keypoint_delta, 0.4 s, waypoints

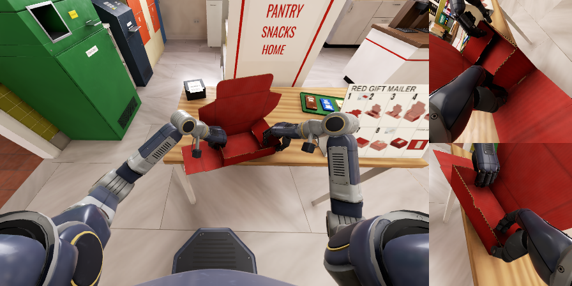R 241 478 362, -6 100 6, -74 -8 67, 37, tips 15 21 124, 24 72 125, 7 74 125, -10 40 64, -22 40 58. L 13 527 388, 0 98 21, -99 3 -16, 0, tips 14 -39 124, 20 -53 124, 4 -51 125, -13 -51 121, -28 -51 109. Base. Head 0 52. Camera 1345, 0 79 62, 100 0 0

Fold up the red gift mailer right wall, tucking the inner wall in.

R496506511493495505547506464t501523495i499490498m499489497r500501498l501500499 L500514501497500497497501497t502487496i500504499m500504498r500501500l500500500 B500500500 E499499
